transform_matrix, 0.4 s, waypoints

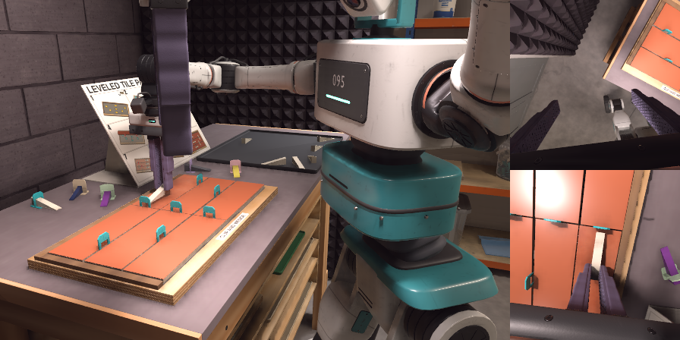R 467 -228 958, 0 0 -100, 81 -58 0, 14. L 458 268 1192, 0 0 -100, 0 -100 0, 128. Base. Camera 475 686 1277, -23 -92 -31, -97 24 -1
right matrix: 0.581 0.814 0.002 0.467 0.814 -0.581 0.002 -0.228 0.003 0.000 -1.000 0.958; gripper: 0.014
left matrix: 1.000 0.002 0.001 0.458 0.002 -1.000 0.000 0.268 0.001 0.000 -1.000 1.192; gripper: 0.128
base: 0.000 0.000 0.000

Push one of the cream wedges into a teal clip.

right matrix: 0.581 0.814 0.002 0.472 0.814 -0.581 0.002 -0.221 0.003 0.000 -1.000 0.956; gripper: 0.000
